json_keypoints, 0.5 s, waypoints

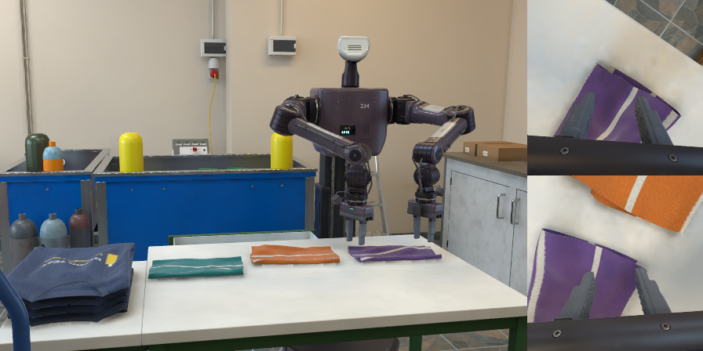R 528 -121 850, 0 0 -100, -89 -45 0, 45. L 534 116 851, 0 0 -100, 89 45 0, 45. Base. Camera 2242 -713 1349, -97 16 -16, 16 99 0
{"right": {"points": [528.0, -120.1, 969.9, 556.9, -106.0, 849.8, 499.0, -135.2, 850.0]}, "left": {"points": [534.0, 116.5, 971.2, 563.3, 131.1, 851.2, 505.0, 101.7, 851.1]}, "base": [0.0, 0.0, 0.000]}

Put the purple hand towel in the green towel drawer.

{"right": {"points": [524.7, -124.1, 971.3, 547.0, -98.2, 851.4, 502.2, -149.0, 851.3]}, "left": {"points": [531.5, 118.4, 972.1, 554.2, 143.9, 852.1, 509.0, 92.6, 852.1]}, "base": [0.1, 0.0, 0.000]}
